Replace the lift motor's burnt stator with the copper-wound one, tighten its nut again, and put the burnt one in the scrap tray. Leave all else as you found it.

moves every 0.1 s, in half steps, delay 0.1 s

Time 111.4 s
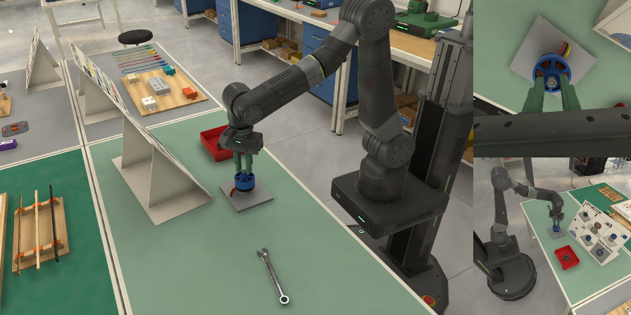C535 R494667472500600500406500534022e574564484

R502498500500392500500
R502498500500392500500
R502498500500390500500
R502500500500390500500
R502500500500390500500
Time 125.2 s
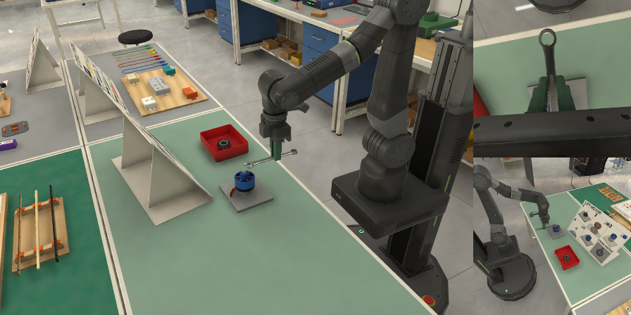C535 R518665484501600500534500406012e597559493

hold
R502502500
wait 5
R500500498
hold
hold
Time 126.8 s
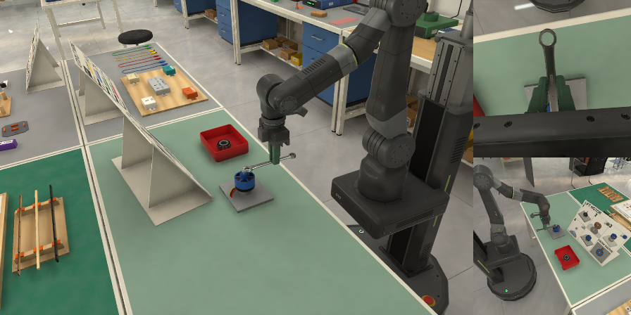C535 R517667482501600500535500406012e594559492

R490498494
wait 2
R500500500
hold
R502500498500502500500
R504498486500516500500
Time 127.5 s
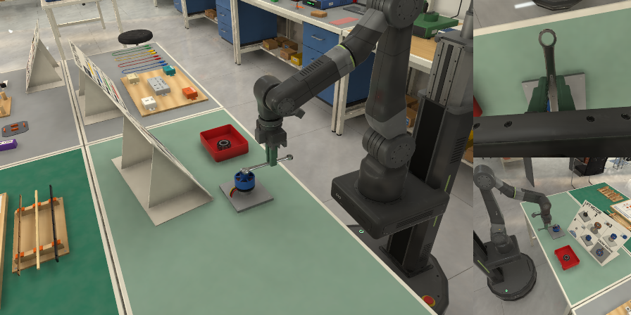C535 R515667481500600500535500406012e593560491

R508498474500528500500
R508498468500534500500
R506498466498536500500
R504498466498536500500
R502498466498536502500
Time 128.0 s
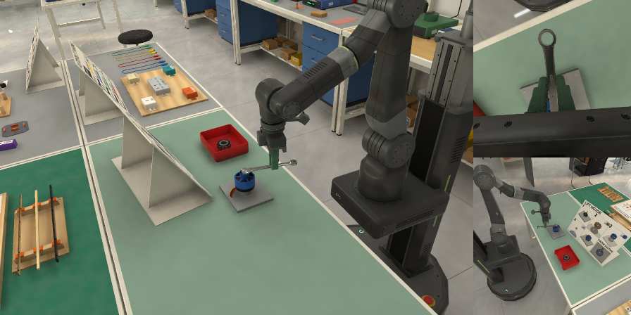C535 R516667476500600501512501401012e593560490

R500498464498538502500
R496498464496538500500
R494498464496536500500
R492498464496536502500
R490498464498538502500
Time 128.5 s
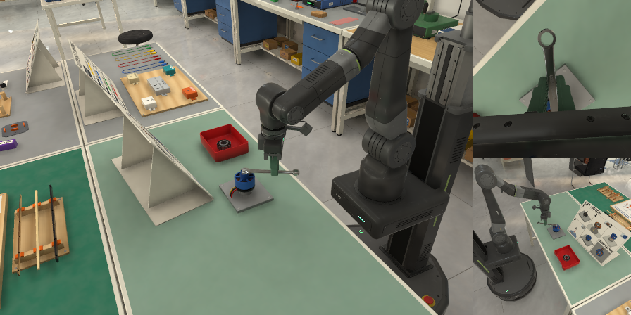C535 R516667468501600501478501402012e592560488

R486498464498538502500
R484500464496536502500
R482500466496536502500
R478498466496538502500
R476498466496538502500
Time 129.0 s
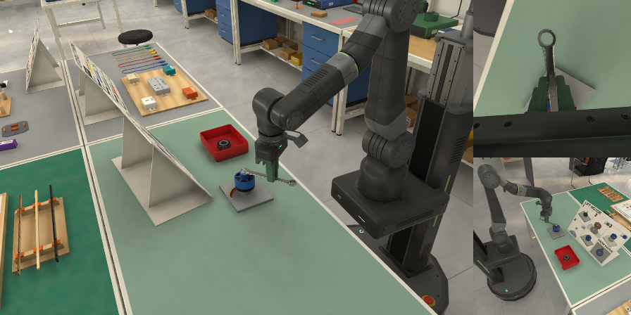C535 R514667461501600501448502415012e588561485

R474500468496538502500
R472500470496538504500
R468500472496538504500
R466498474496538504500
R464498476496538504500
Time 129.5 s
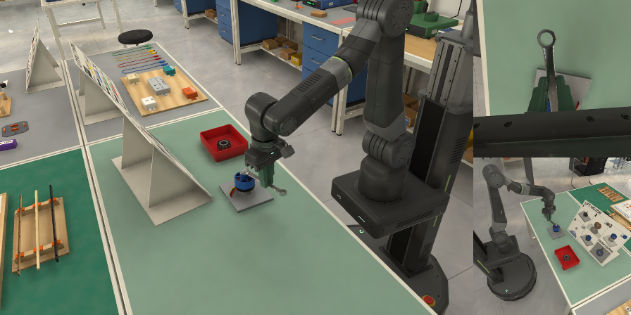C535 R509667455501600501422502437013e583562481

R462498478496538504500
R460498480496538504500
R458500482498540504500
R456500484498540506500
R456500488498536506500
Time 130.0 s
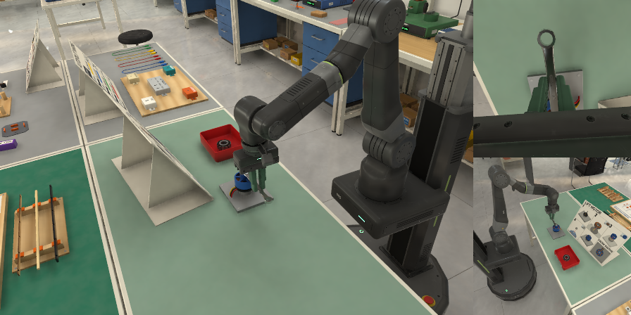C535 R503667451502600501406503466013e577565478

R466498492498524506500
hold
hold
hold
R490498498498498508500
R496498500498494508500
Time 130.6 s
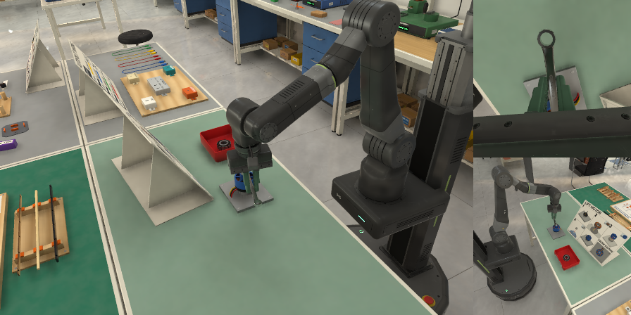C535 R499667450503600501402503481013e574566476

R502498502498492506500
R508496502498490502500
R508486502
R504474496
R504476478
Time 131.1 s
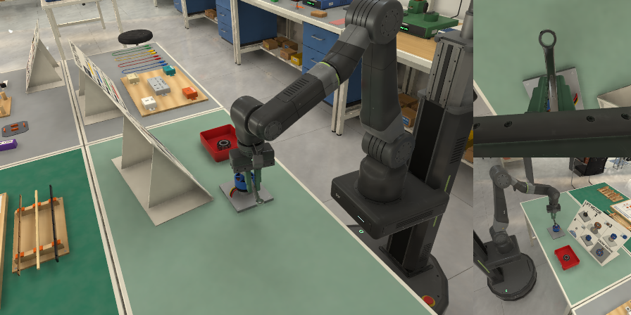C535 R500666450500600500403500476012e577565478

R508488454500498500500
R512510428
R516526410
R516534402500498500500
R516534402
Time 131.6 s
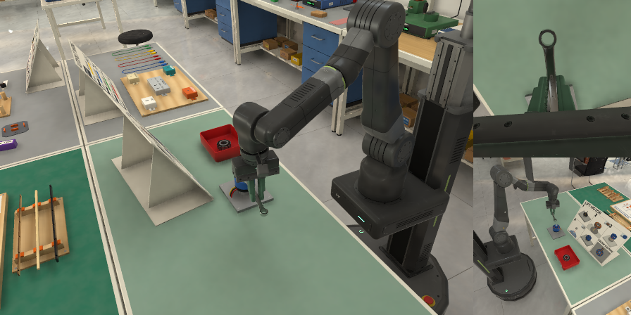C535 R502666436500600500403500475012e576566472

R516534402
R516534402
R516534402498498500500
R516536402
R516536408
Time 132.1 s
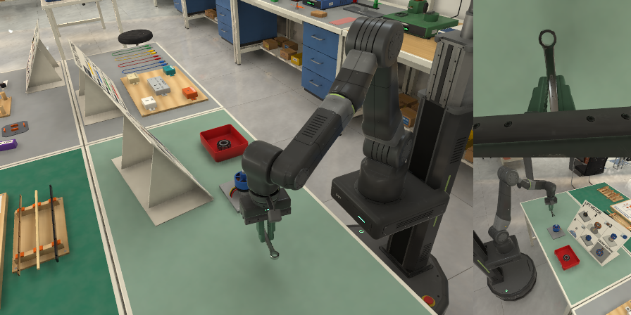C535 R506676409500600500404500473012e572573457

R514536420500498500500
R510534446
R506534470
R502526490
R500516500
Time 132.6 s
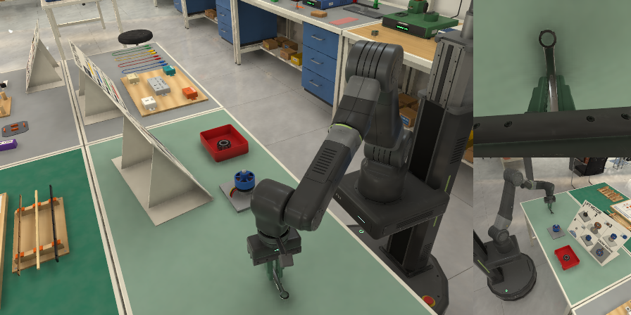C535 R509686391500600501404500472012e569581444

hold
hold
hold
R502500502498500500500
R502500502498500500534
hold
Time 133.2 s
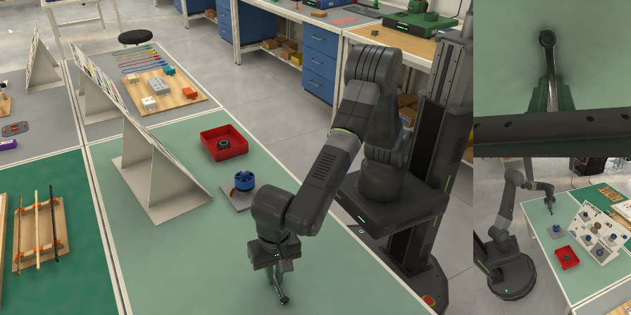C535 R509688391500600500404500472012e568581443

hold
hold
hold
hold
R500494502
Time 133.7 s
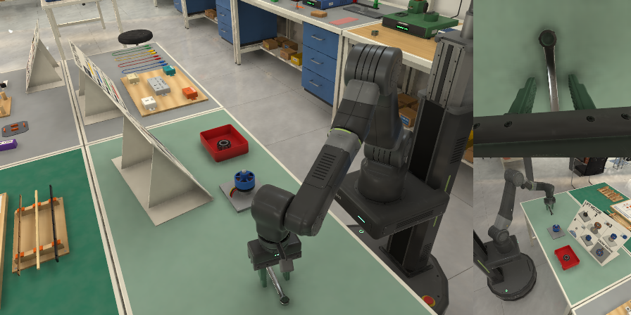C535 R509689390500600500404500472046e568581443

R502480502
R504462506
R512444514
R520428524
R528414532
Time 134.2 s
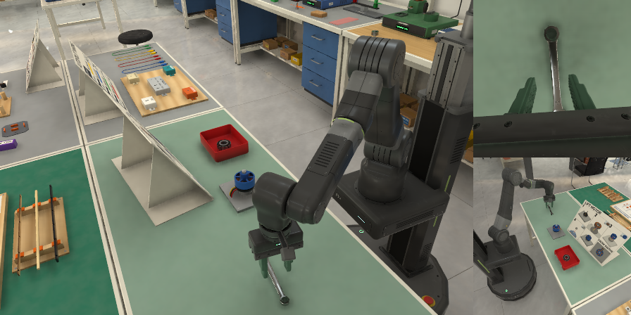C535 R510680392500600500404500472046e570578446

R530408534
R526424528
R518448520
R510474510
hold
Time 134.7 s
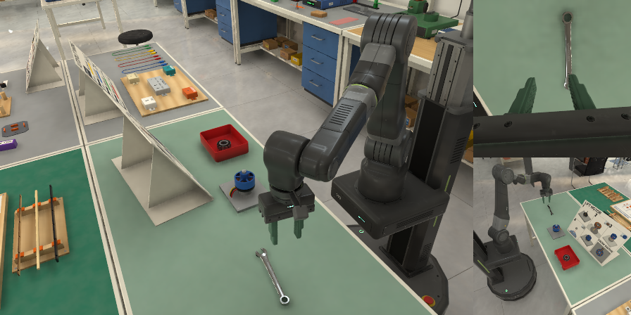C535 R516661399500600500404500472046e579570458

hold
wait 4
R502498504
hold
hold
R500498502
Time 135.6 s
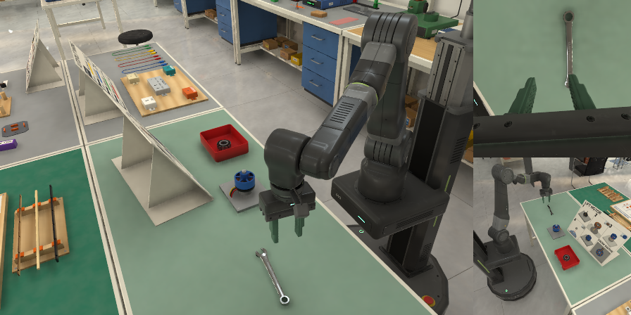C535 R517661399500600500404500472046e580569458

hold
hold
hold
hold
hold
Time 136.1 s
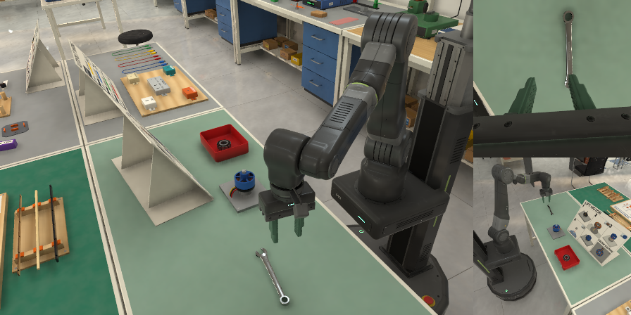C535 R516661399500600500404500472046e580569458

hold
hold
hold
hold
hold
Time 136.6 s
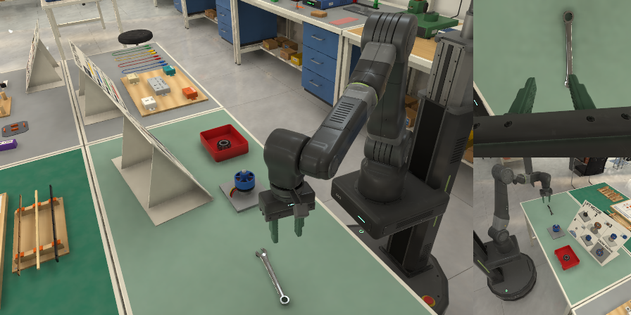C535 R516661399500600500404500472046e580569458

done
